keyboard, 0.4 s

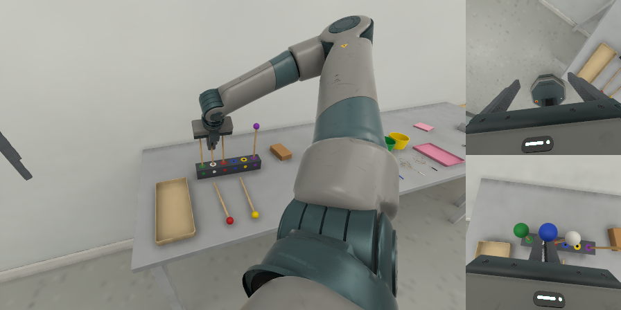R -84 441 643, -12 86 49, 97 0 25, 6. L -447 260 229, 0 100 0, 56 0 83, 128. Camera 581, 0 60 80, 100 0 0

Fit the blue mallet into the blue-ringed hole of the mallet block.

R> d12 r20 s28 x6
